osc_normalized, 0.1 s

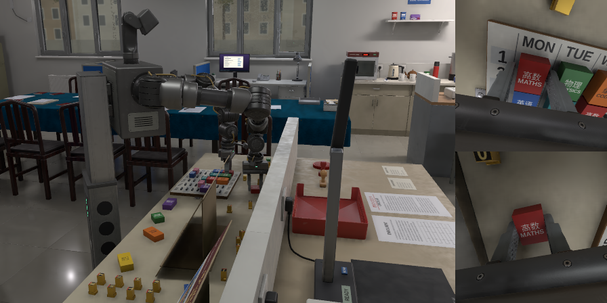R 517 -206 19, 0 0 -100, -92 40 0, 37. L 483 8 30, 0 0 -100, -59 -81 0, 46. Base. Camera -298 -1717 678, 40 88 -28, 91 -41 0

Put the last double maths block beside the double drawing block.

[0.000, -0.001, 0.025, 0.000, 0.000, 0.000, 0.49, 0.000, 0.000, 0.021, 0.000, 0.000, 0.000, 0.05, 0.000, 0.000, 0.000]
